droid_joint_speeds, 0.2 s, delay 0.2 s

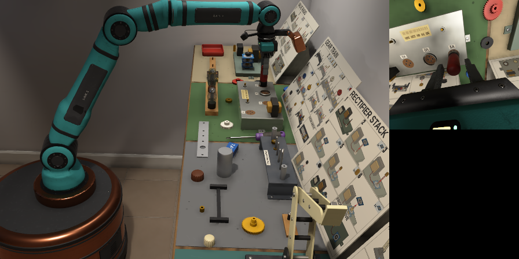R joints 12 24 67 -1 85 9, 893 -173 963, 4 -3 -100, 36 93 -1, 50. Camera 67 -1564 1626, 30 80 -51, 94 -35 1

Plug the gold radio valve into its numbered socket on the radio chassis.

[-0.01, -0.03, -0.09, 0.01, 0.13, -0.12, 0.54]
